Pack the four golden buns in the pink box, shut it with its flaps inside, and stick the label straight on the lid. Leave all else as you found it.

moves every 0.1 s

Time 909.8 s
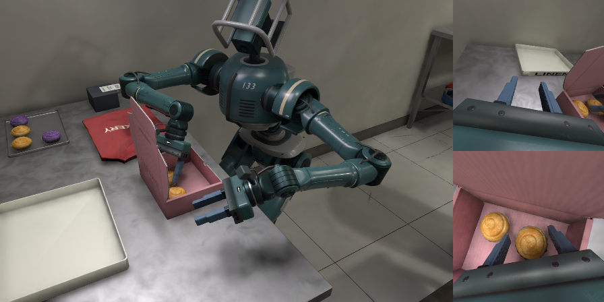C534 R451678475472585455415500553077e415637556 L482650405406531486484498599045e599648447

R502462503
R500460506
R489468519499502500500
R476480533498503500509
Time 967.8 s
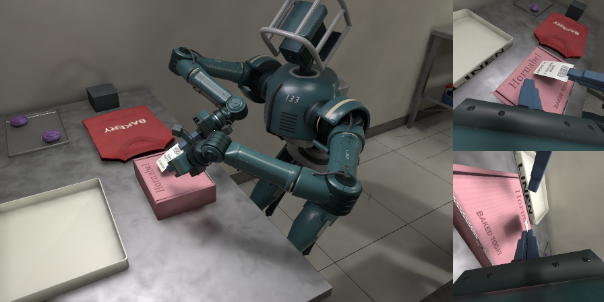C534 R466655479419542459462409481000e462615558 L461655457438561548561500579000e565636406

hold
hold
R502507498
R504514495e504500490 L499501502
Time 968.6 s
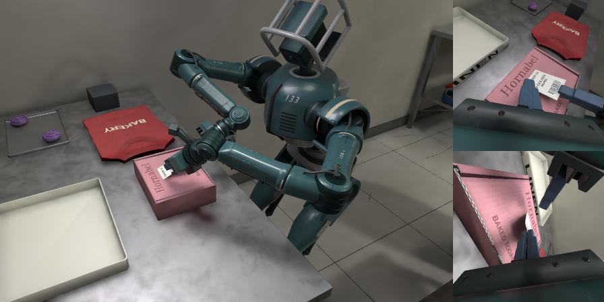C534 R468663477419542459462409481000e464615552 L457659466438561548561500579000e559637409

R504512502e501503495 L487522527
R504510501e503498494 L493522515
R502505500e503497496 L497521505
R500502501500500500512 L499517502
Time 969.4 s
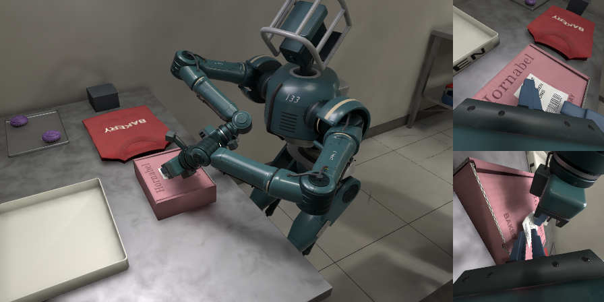C534 R470667478420542458462409481012e465615550 L453669474437560548561501579000e553641411

hold
R500500500
R508499504e505492496
R516496509500500500518e509482494 L502508500
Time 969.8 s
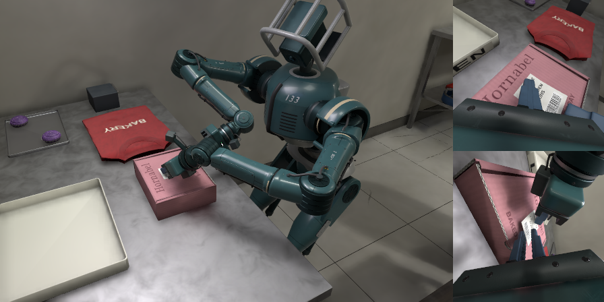C534 R472667479420542458462409481013e465614550 L453669474437560548561501579000e553641411

R515488516502498497500e504480509 L509508503
R507479522504497494500 L516508507
R497471526505495491500 L520508510e511496494
R491466526506494489500 L521509510e510496495
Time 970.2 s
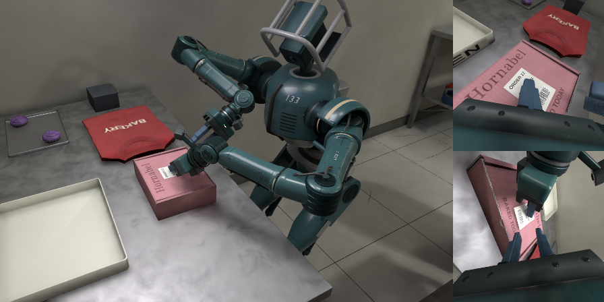C534 R474657489427553457455415473030e465606561 L459669477436560548561501579000e557640410

R489465525506494489500 L521510510499500498500e510497495
R489468523506494490500 L521508510
R491475519505495492500 L518502506
R494481513504497494500 L515494502500500498530
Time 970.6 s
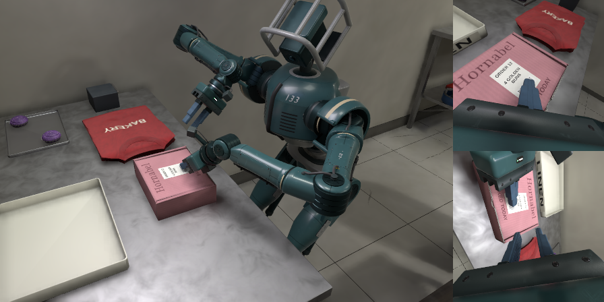C534 R470644499438565456446424463030e464602585 L467670481437561548561500579000e561639408

R497491506 L514481495500499499500
R499497502 L515471487500498500500
L519472477501496500500
L524476469501495501500
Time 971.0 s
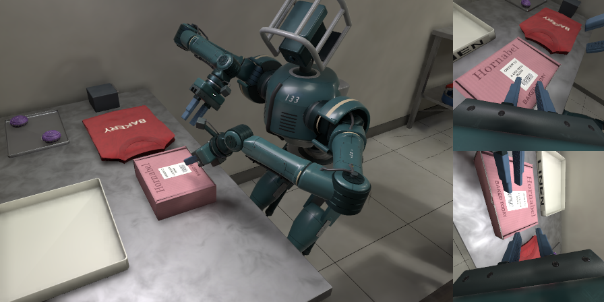C534 R470642500439567457445426461030e464602588 L475659473435561546557500582030e569635405

R500500499500500500500 L528478466501494501500
L529479465501494501500
L527481466501494501500
L525482468501495502500
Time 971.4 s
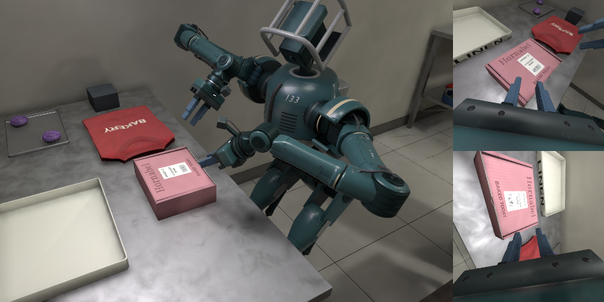C534 R470642500439567457445426461030e464602588 L487650458429558540550500587030e589634402

L520485475501496501500
L514490483501497500500
L507495491
L502499497500499500500
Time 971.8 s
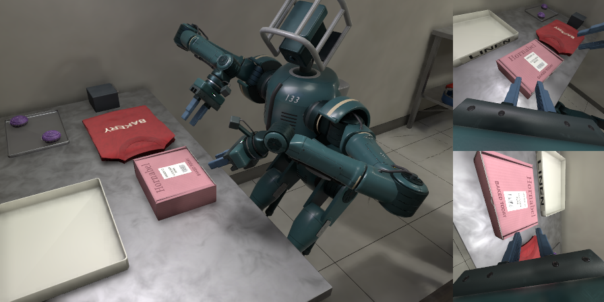C534 R470642500439567457445426461030e464602588 L492646452428557538547500589030e599634403

hold
hold
hold
hold
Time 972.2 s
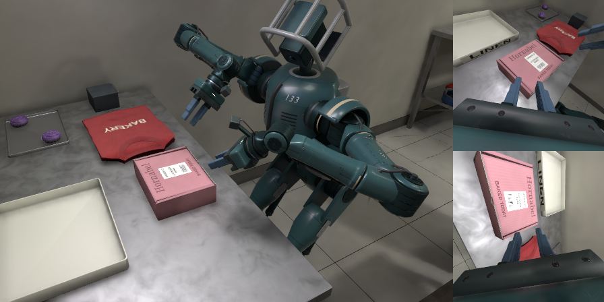C534 R470642500439567457445426461030e464602588 L492646452427558538546500589030e599634403

hold
hold
hold
hold
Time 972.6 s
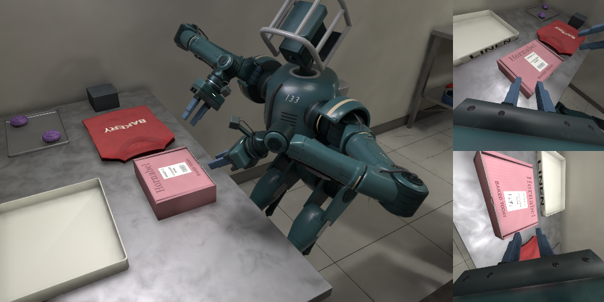C534 R470642500439567457445426461030e464602588 L492646452427558538546500589030e599634403

done
